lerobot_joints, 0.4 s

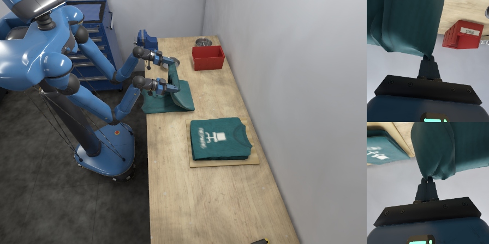R joints -10 17 130 -9 -80 5, 624 -152 1094, 92 1 -38, -1 100 0, 4. L joints -15 18 128 -11 -79 7, 630 111 1094, 93 -5 -38, 5 100 0, 2. Torso joints 606. Base. Camera 504 -1031 1991, 12 57 -81, 99 -16 3
{"right_j1.pos": -10.3, "right_j2.pos": 16.7, "right_j3.pos": 130.5, "right_j4.pos": -9.2, "right_j5.pos": -80.0, "right_j6.pos": 5.3, "right_grip.pos": 4, "left_j1.pos": -15.2, "left_j2.pos": 18.0, "left_j3.pos": 127.9, "left_j4.pos": -11.5, "left_j5.pos": -78.6, "left_j6.pos": 7.0, "left_grip.pos": 3, "t1.pos": 606.0, "forward.pos": 0.0, "left.pos": 0.0, "turn_left.pos": 0.0}

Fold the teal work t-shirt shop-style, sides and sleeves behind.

{"right_j1.pos": -11.5, "right_j2.pos": 7.2, "right_j3.pos": 134.4, "right_j4.pos": -10.4, "right_j5.pos": -73.8, "right_j6.pos": 6.8, "right_grip.pos": 0, "left_j1.pos": -16.2, "left_j2.pos": 9.0, "left_j3.pos": 131.8, "left_j4.pos": -11.9, "left_j5.pos": -73.0, "left_j6.pos": 8.1, "left_grip.pos": 4, "t1.pos": 606.1, "forward.pos": 0.1, "left.pos": 0.0, "turn_left.pos": 0.0}
